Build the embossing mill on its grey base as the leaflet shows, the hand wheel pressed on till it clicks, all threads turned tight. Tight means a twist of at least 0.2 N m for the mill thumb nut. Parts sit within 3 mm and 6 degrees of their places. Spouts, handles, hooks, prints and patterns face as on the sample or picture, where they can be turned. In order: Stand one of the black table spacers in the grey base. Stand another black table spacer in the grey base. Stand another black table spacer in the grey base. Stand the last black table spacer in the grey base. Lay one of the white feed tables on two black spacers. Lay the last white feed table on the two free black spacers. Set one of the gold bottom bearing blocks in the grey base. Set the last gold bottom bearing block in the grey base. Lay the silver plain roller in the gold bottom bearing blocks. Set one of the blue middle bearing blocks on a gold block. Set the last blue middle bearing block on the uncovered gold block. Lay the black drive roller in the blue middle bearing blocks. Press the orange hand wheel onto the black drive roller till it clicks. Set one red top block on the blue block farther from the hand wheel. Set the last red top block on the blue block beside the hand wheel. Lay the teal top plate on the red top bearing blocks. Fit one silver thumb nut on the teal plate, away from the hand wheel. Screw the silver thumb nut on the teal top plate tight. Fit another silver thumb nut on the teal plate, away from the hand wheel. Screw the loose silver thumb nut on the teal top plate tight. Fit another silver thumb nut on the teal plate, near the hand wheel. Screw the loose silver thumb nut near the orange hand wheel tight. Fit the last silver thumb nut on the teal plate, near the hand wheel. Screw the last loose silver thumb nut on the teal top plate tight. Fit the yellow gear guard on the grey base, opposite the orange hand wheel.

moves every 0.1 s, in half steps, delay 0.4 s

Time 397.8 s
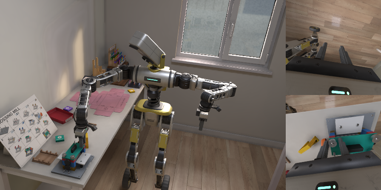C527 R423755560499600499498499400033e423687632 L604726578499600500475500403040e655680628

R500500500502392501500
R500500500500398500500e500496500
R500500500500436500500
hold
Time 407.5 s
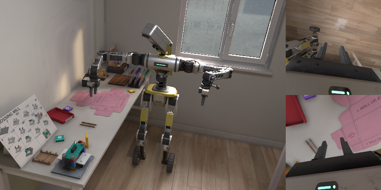C527 R416740703493600503544500590044e424680773 L625726663499600500475500403040e676680714

B458500500
B465500500
B472500500
B480500500
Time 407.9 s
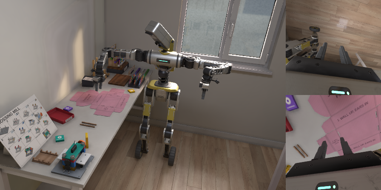C527 R423740731493600503544500590044e432680804 L632726692499600500475500403040e684680744

B488500500
B495500499
B499500490
B501500474
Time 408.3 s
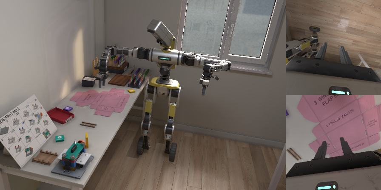C527 R426740746493600503544500590044e435680817 L636725706499600500475500403040e687680757

L498500499 B500500458
R498502503 B500500446
L497500501 B500500439
R499500502 B500500439
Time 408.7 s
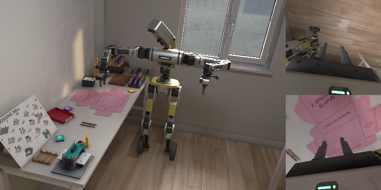C527 R426740750493600503546500589044e436680822 L634726706499600500473500404040e685680754

B499500445
B499500458
B500500474
R501500496 L503500499
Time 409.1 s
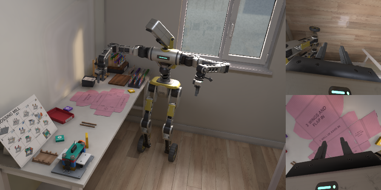C527 R417740776494600504560500580044e440680846 L615726696499600501458500409040e673680733

L503500499
R501500498
hold
hold
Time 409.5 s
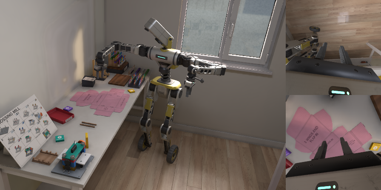C527 R414740792494600505568500573044e444680857 L602726692499600501448500415040e666680724

R495502509500498500496
R489504521500494500500
R480508542501490503500
R470514559503488503500
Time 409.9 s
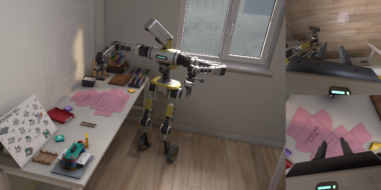C527 R415740792494600505568500573044e444680856 L603726692499600501448500415040e666680725

R463518574501484503500
R457518585501480503500
R454518588503478503500
R453520590503478503500
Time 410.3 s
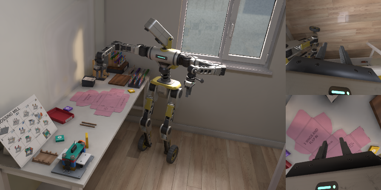C527 R412741797493600505565500576040e445680859 L603726692499600501448500415040e666680725

R455520590503480505500
R455520590503480505500
R453518590503478505500e517502525
R454518588503478505500e515504520
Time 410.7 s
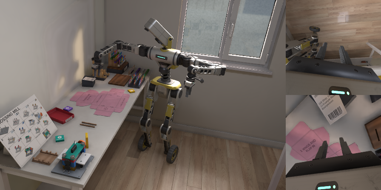C527 R403745815491599506554500584040e450680869 L603726692499600501448500415040e666680725

R457520585503480505500e510502514
R458520581501482503500e506500508
R463518574501486503500e501502503
R468516563501490503500e496502499
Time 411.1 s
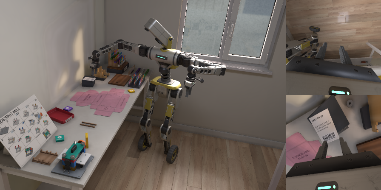C527 R392749835487599505539500592040e455680876 L603726692499600501448500415040e666681725

R477516549e496504494 Le500498500
R484512535
R489508521
R494506513
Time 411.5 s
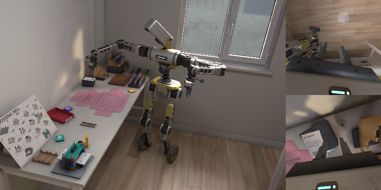C527 R383754853483599504527500596040e457680877 L603726692499600501448500415040e666681724

hold
hold
hold
hold
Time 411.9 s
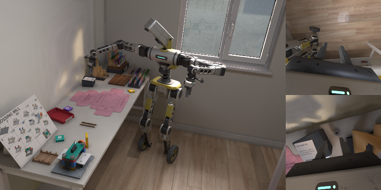C527 R379757861483598504525500597040e455681876 L603726692499600501448500415040e666681724

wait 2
R499504504
R498510506
R497518508
R498524512
R496528511
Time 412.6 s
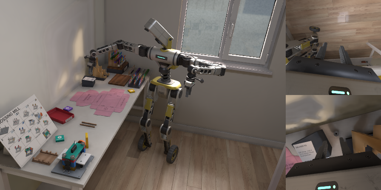C527 R379757862483598504525500597040e455681876 L603726692499600501448500415040e666681724

R497532509
R496536507
R494538504
R495538503
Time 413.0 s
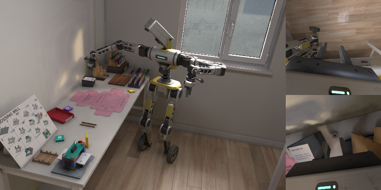C527 R378761864483598504525500597040e454681875 L603726692499600501448500415040e666681724

R496536501
R495536503
R495534503
R497526503
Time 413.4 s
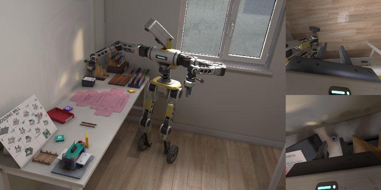C527 R377769865483598504525500597040e451682870 L603726692499600501448500415040e666681724

R497516501
R498508499
hold
hold
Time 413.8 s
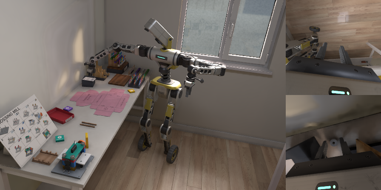C527 R376778866483598504525500597040e447685862 L603726692499600501448500415040e666681724

R499500502500500500474
hold
hold
hold
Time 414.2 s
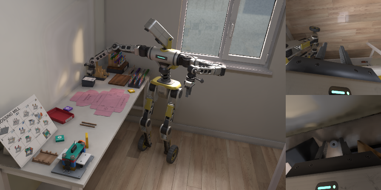C527 R376779866483598504525500597040e446685861 L603726692499600501448500415040e666681724

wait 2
R503492499
R505482497
R508466496
R511452493e522480541
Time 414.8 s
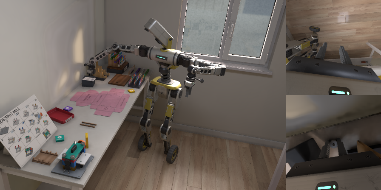C527 R376779866483598504525500597024e446685861 L603726692499600501448500415040e666681724

R511440493e526476542 Le502494501
R513434492
R515434486
R519436475
